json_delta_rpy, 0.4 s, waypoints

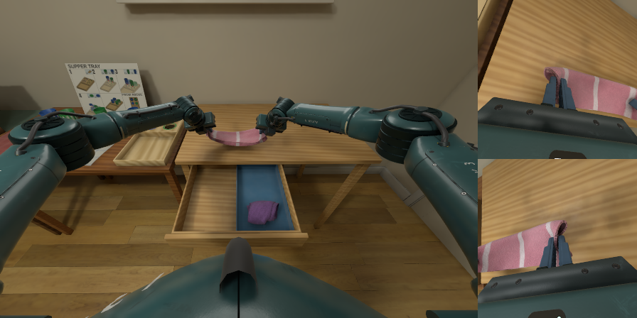R 719 -110 196, 61 17 -78, 3 -98 -20, 7. L 719 134 205, 62 -15 -77, 1 -98 20, 8. Base. Head 0 43. Camera 112 0 594, 73 0 -68, 0 -100 0

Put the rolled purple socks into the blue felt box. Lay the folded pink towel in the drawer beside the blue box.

{"right": {"position": {"x": -71.5, "y": 18.0, "z": 3.6}, "rotation": {"roll": -0.8, "pitch": 3.5, "yaw": -10.4}, "grip": 0.04}, "left": {"position": {"x": -23.2, "y": 10.4, "z": 2.1}, "rotation": {"roll": 1.6, "pitch": 2.7, "yaw": -11.6}, "grip": 0.05}, "base": {"forward": 0.1, "left": 0.0, "turn_left": 0.0}, "head": {"pan": 0.0, "tilt": -0.1}}
